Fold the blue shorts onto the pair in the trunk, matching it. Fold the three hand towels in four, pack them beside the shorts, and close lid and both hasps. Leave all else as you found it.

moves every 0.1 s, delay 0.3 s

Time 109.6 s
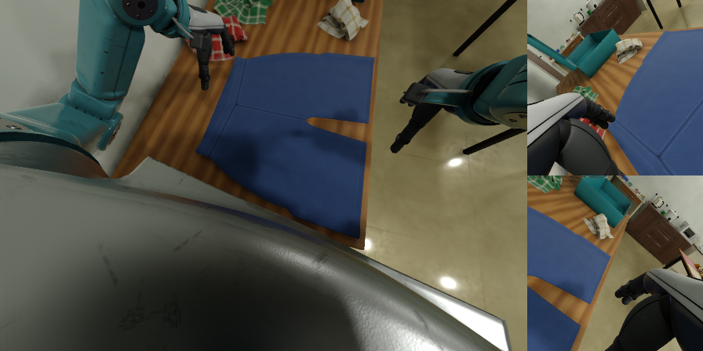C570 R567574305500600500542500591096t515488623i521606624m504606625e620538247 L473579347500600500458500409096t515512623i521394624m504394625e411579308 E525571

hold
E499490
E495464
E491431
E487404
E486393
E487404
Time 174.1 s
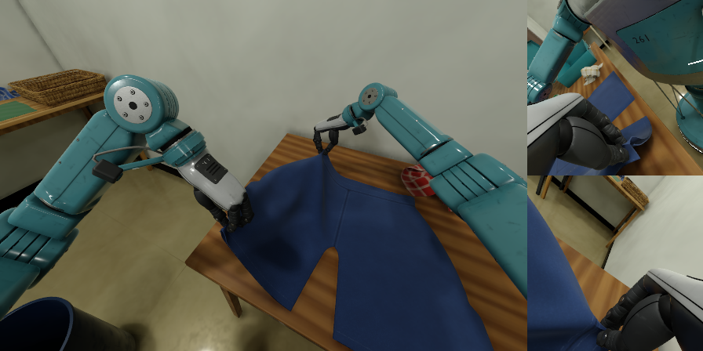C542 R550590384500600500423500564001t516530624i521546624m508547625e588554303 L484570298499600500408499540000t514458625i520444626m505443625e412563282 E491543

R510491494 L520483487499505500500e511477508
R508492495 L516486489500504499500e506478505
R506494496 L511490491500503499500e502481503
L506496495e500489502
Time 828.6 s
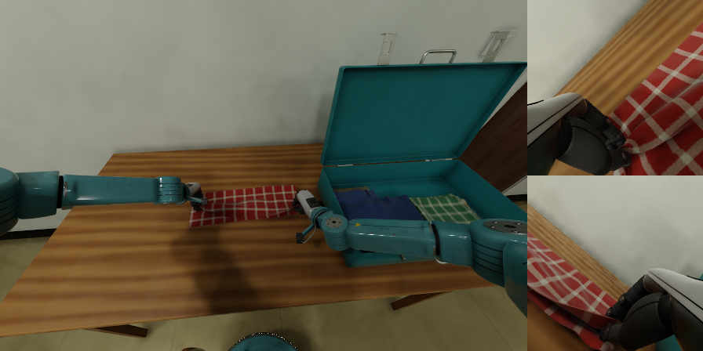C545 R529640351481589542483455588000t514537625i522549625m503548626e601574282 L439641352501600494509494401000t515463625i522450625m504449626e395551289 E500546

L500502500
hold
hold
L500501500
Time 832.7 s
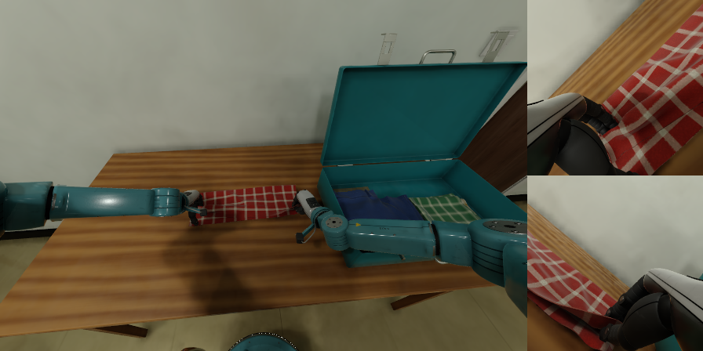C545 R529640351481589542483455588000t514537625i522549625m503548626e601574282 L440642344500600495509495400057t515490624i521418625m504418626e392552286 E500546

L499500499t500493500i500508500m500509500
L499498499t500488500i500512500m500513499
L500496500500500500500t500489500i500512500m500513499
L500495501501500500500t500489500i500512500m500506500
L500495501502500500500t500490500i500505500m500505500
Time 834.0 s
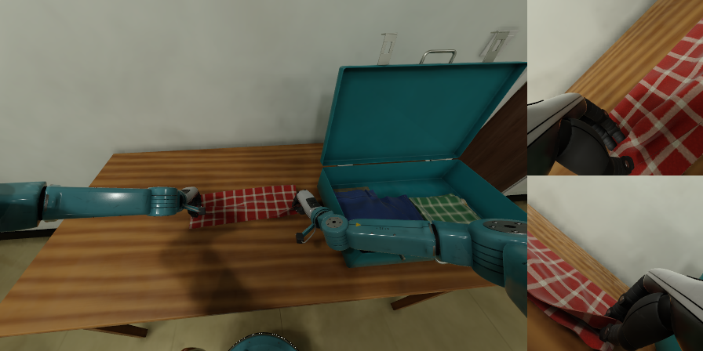C545 R529640351481589542483455588000t514537625i522549625m503548626e601574282 L439638345500600500509500400016t515469623i521438624m504437625e390551285 E500546

L500500504501500500500i500497501
L499500504
L499500503t500502501
L500500502
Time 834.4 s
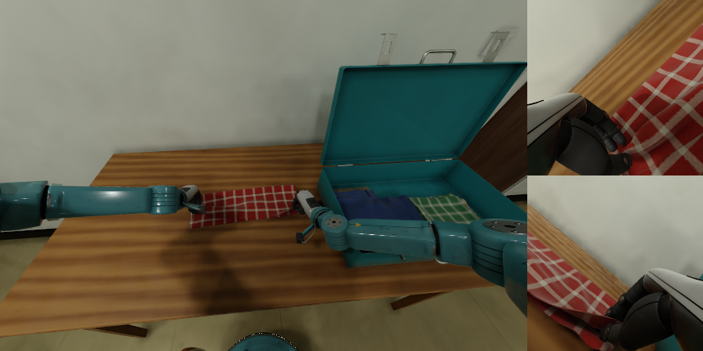C545 R529640351481589542483455588000t514537625i522549625m503548626e601574282 L439638347500600501509501400014t515467623i521439625m504437625e391552285 E500546

L500500501501500501500
hold
hold
L501503500
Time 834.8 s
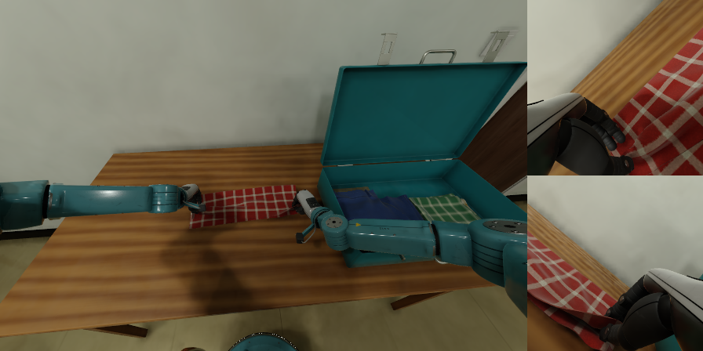C545 R529640351481589542483455588000t514537625i522549625m503548626e601574282 L439638349500600502509502400019t515470624i521436626m504436625e391552286 E500546

L501507500500501499500
L501508500
L500508500
hold
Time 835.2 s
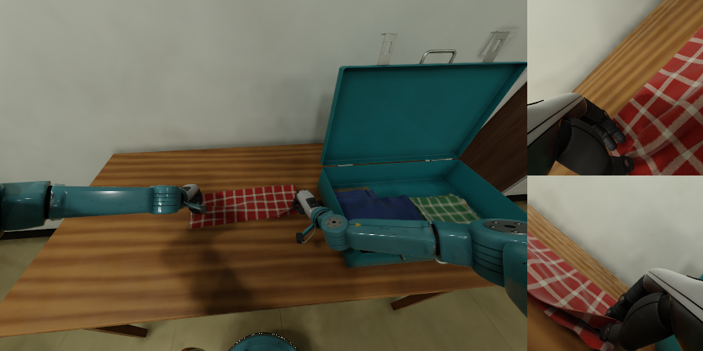C545 R529640351481589542483455588000t514537625i522549625m503548626e601574282 L439639349500600503508503400019t515470624i521436626m504436625e391552286 E500546

hold
L500500500
hold
hold
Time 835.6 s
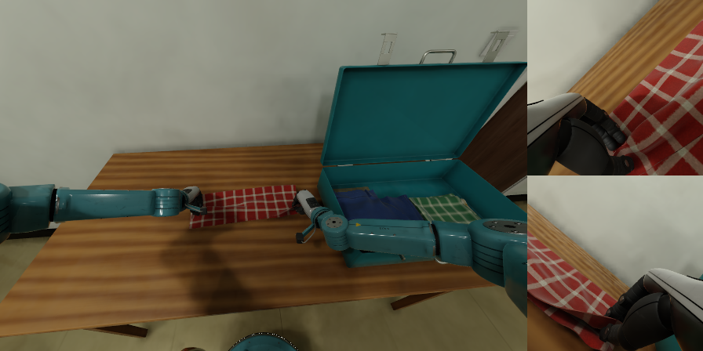C545 R529640351481589542483455588000t514537625i522549625m503548626e601574282 L439641349500600503508503400019t515470624i521436626m504436625e392554286 E500546

hold
L500502500
hold
L500502500
L500502500
L500503500
L500504500
hold
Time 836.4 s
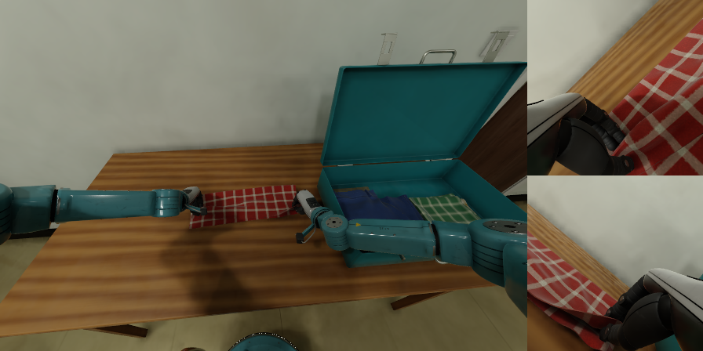C545 R529640351481589542483455588000t514537625i522549625m503548626e601574282 L439642349500600503508503400019t515470624i521436626m504436625e392555286 E500546

hold
L499503499t501505500i500496500m500496500
L500503498t501512500i500490500m500490501
L500503497t501520499i500485499m500485500
L500502495t501525499i500486500m500486500
L500502494t501523499m500489500
L500503495t500517499
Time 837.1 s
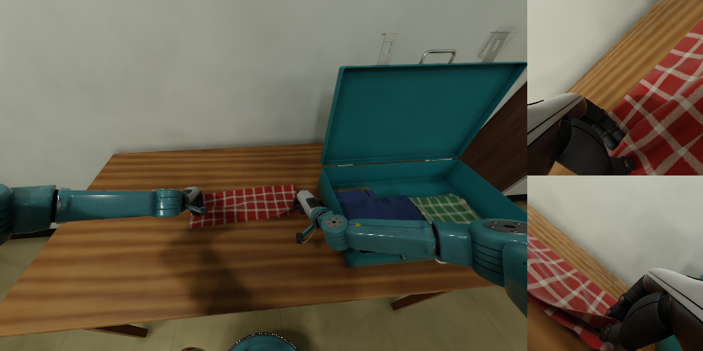C545 R529640351481589542483455588000t514537625i522549625m503548626e601574282 L439642349500600503508503400024t515472624i521433626m504432625e392555286 E500546

L500503496m500498500
L499502496t500502501i500502500m500501500
L499502496t500492502i500504500m500503500
L500503495t500487501i500506499m500504499
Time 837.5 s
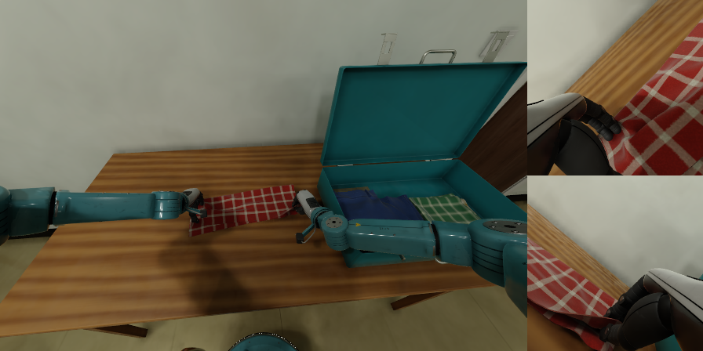C545 R529640351481589542483455588000t514537625i522549625m503548626e601574282 L440642347500600503508503400061t516495623i521419626m504418625e391555285 E500546

L500503495
L499503496t500489500i500505500m500503500
L499502498t500493500i500503500m500503500
Lt500496500
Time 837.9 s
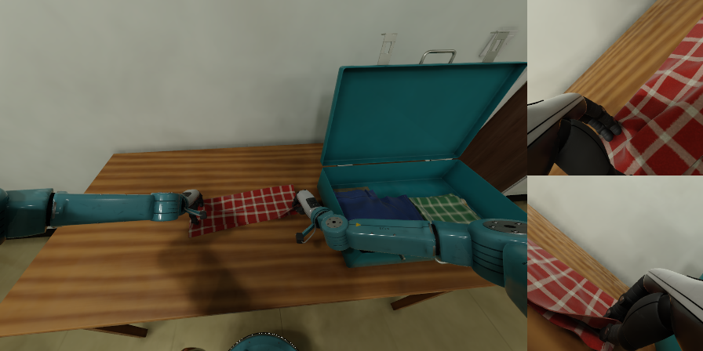C545 R529640351481589542483455588000t514537625i522549625m503548626e601574282 L440642346501600503508502400056t516493624i521422625m504420625e391555285 E500546

Lt500497500m500503500
Lt500498500i500501500
Lt500499500
Lm500501500
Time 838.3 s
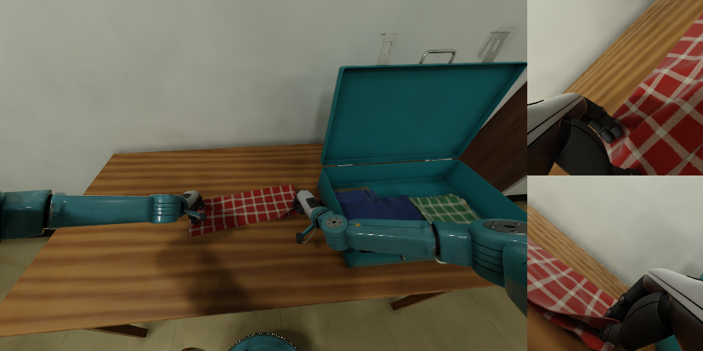C545 R529640351481589542483455588000t514537625i522549625m503548626e601574282 L440642345500600502508502400045t515486624i521427625m504424625e390555284 E500546

hold
Rt502512496i499494497m501497498
Rt501505498i499501500m501504499
Rt501495499i499511501m501511499
Rt501490500i499515501m500515500
Rt501489500i500518500m500513500
Rt500493500i500509499
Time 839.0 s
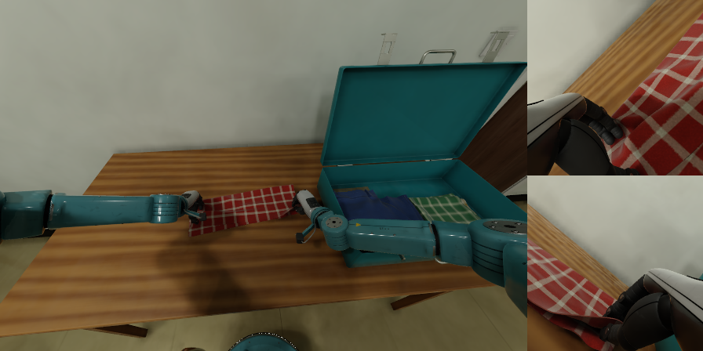C545 R529640351481589542483455588000t514538625i522551626m504551625e601574282 L440642345500600503508502400044t515486624i521428625m504426625e390555284 E500546

Ri500503499 Lt500499500
hold
Ri500499500
hold
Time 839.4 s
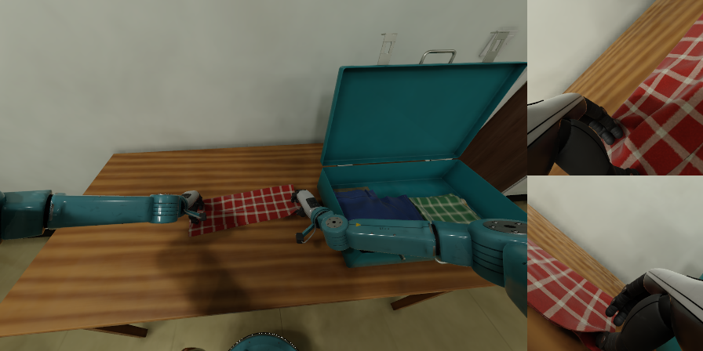C545 R529640351481589542483455588022t515528624i521566625m504565625e601574282 L440642345500600503508502400044t515486624i521428625m504426625e390555284 E500546

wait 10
R504500500499500499500 L499500500
R508500500498500498500 L500496500
R513498500496500497500 L500490500499501501500
R515496500494500496500 L500485500499503501500
R513494499493498495500 L501483501499508500500t499502500i500491500m500493500
R509492498493496495500 L503482501499512500500t499503500i500490500m500492500
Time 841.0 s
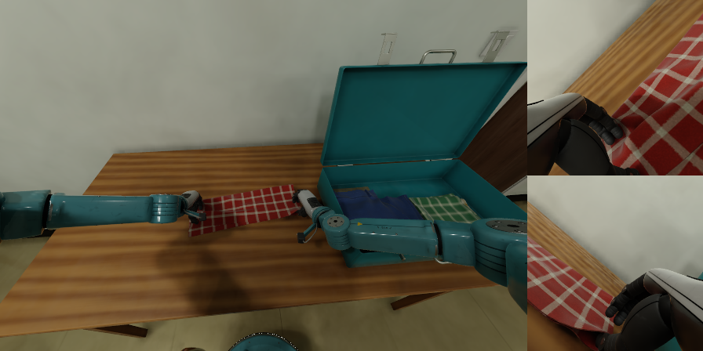C545 R531640351482589541483456588022t515528624i521565625m504565625e602573282 L440642344500600502508502400043t516485624i521428625m504426625e390555284 E500546

R506488498493495495500 L505482502499514500500
R505486499493495495500 L508483503500514500500t500502500
R503484499494495495500 L510483503500514500500e500484503
R502483499494495495500 L510484504500515500500
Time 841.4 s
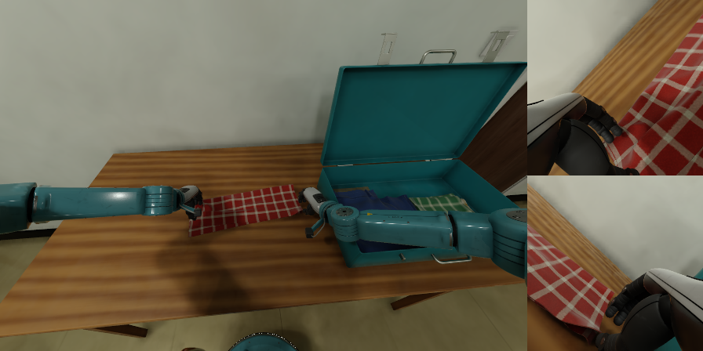C545 R536638350487594532477465591022t515528624i521565625m504565625e606566283 L440635345500600501498501400050t515486624i521422625m504421625e388550283 E500546

R500483499493492495500e500470510 L511485504500515500500
R498482499493488496500e498467510 L511486504500515500500
R495482499494486496500e496467510 L511486505500515500500
R492483499495486496500e492468511 L511487504500514500500
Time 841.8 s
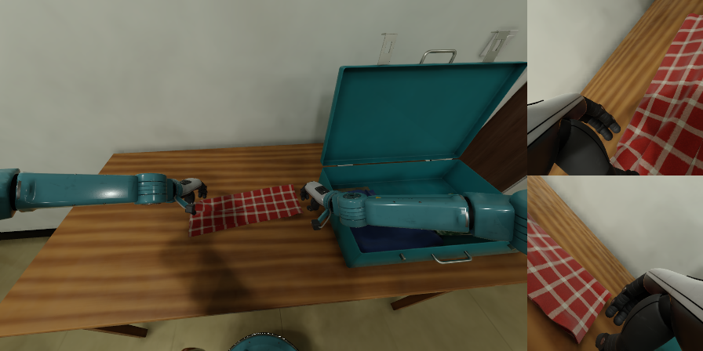C545 R538631349492597523469476592022t515528624i521565625m504565625e607557285 L444628346500600501476501403055t515488624i521418625m504418625e387543284 E500546

R489485499495486497500 L511489504500513500500e506488506
R487485499495487497500 L510490504499512500500e505493504
R486487498495488497500e483472511 L510492504499512500500e503498503
R485487499496489497500e483477510 L510492504500511500500e504500503
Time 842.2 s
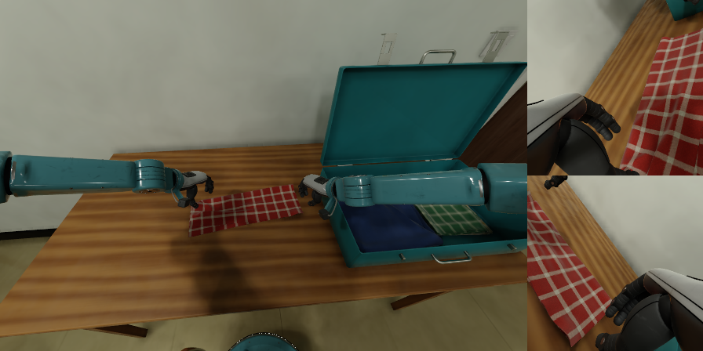C545 R536624348495599514451486586022t515528624i521565625m504565625e606543290 L449622348500600501456501410055t515488624i521418625m504418625e389537286 E500546

R485489499496489497500e482480509 L509495504500510500500e504500504
R484489499496490498500e480479509 L508495504500509500500e505499504
R485491498497491498500e480482508 L507497503500508500500e504501503
R486492499498493498500e482485506 L507497502500507500500e503501502
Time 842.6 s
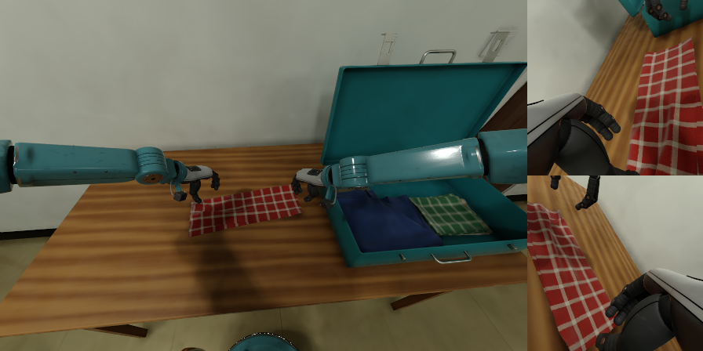C545 R531618348497600506436493576022t515528624i521565625m504565625e599532294 L453618349500600501441500419055t515488624i521418625m504418625e391536288 E500546

R490494500498495499500e487490504 L506498501500506500500e502503502
R493496500498496499500e492496503 L504499502500504500500e502502502
R496498500
hold
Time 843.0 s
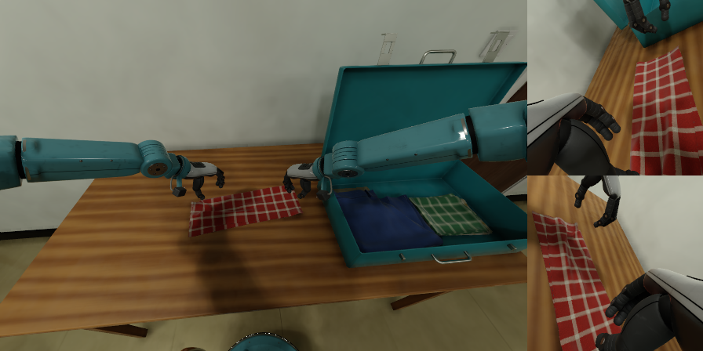C545 R525614347500600502426498567022t515528624i521565625m504565625e592524298 L456617351500600501432500427055t515488624i521418625m504418625e393536289 E500546

hold
hold
R500500500
hold
